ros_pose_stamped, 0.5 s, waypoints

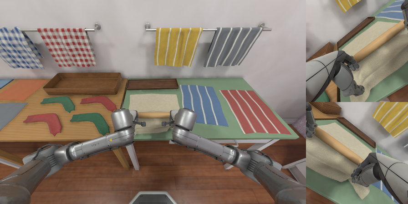R 516 -116 837, -2 0 -100, 100 0 -2, 0, tips 17 44 135, 26 56 136, 7 57 136, -11 52 132. L 515 108 837, -2 0 -100, -100 1 2, 57, tips 13 -14 134, 25 -88 135, 7 -88 135, -11 -88 131. Base. Head 0 46. Camera 135 0 1427, 70 0 -72, 0 -100 0
right_pose: {position: {x: 0.5156, y: -0.1164, z: 0.8370}, orientation: {x: -0.708, y: -0.706, z: 0.006, w: 0.009}}
right_gripper: {position: 0.0000}
right_thumb: {thumb_x: 0.0174, thumb_y: 0.0444, thumb_z: 0.1350}
right_index: {index_x: 0.0265, index_y: 0.0557, index_z: 0.1361}
right_middle: {middle_x: 0.0071, middle_y: 0.0570, middle_z: 0.1361}
right_ring: {ring_x: -0.0111, ring_y: 0.0517, ring_z: 0.1316}
left_pose: {position: {x: 0.5151, y: 0.1082, z: 0.8375}, orientation: {x: 0.705, y: -0.709, z: -0.004, w: 0.008}}
left_gripper: {position: 0.0575}
left_thumb: {thumb_x: 0.0126, thumb_y: -0.0142, thumb_z: 0.1337}
left_index: {index_x: 0.0249, index_y: -0.0878, index_z: 0.1353}
left_middle: {middle_x: 0.0066, middle_y: -0.0878, middle_z: 0.1351}
left_ring: {ring_x: -0.0113, ring_y: -0.0882, ring_z: 0.1314}
base: {forward: 0.0000, left: 0.0000, turn_left: 0.000}
head: {pan: 0.000, tilt: 0.799}

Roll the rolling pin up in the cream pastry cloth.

right_pose: {position: {x: 0.5149, y: -0.1165, z: 0.8365}, orientation: {x: -0.708, y: -0.706, z: 0.007, w: 0.010}}
right_thumb: {thumb_x: 0.0229, thumb_y: 0.0835, thumb_z: 0.1139}
right_index: {index_x: 0.0193, index_y: 0.0336, index_z: 0.1250}
right_middle: {middle_x: 0.0056, middle_y: 0.0436, middle_z: 0.1292}
right_ring: {ring_x: -0.0111, ring_y: 0.0521, ring_z: 0.1316}
left_pose: {position: {x: 0.5071, y: 0.1102, z: 0.8335}, orientation: {x: 0.705, y: -0.709, z: -0.005, w: 0.008}}
left_gripper: {position: 0.0525}
left_thumb: {thumb_x: 0.0129, thumb_y: -0.0158, thumb_z: 0.1347}
left_index: {index_x: 0.0249, index_y: -0.0851, index_z: 0.1354}
left_middle: {middle_x: 0.0066, middle_y: -0.0873, middle_z: 0.1351}
left_ring: {ring_x: -0.0113, ring_y: -0.0864, ring_z: 0.1314}
base: {forward: 0.0005, left: 0.0000, turn_left: 0.000}
